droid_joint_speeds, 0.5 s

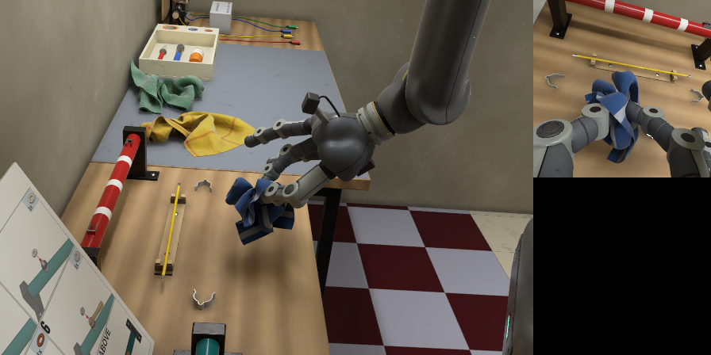R joints 28 30 -16 138 92 60 -100, 512 -178 135, 72 23 -66, 45 -87 18, 1, tips 0 -14 176, 30 94 176, 0 11 178, -30 94 176. Torso joints 838. Base. Camera 235 560 586, 31 -82 -48, -91 -40 9

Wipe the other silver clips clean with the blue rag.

[0.11, 0.44, 0.05, -0.40, 0.15, 0.03, -0.06, 1.00, 0.000, 0.008, -0.004, 0.000, 0.000, 0.000, 0.000, -0.012, -0.008, 0.000, 0.000, 0.000, 0.000, 0.000, 0.000, 0.000]
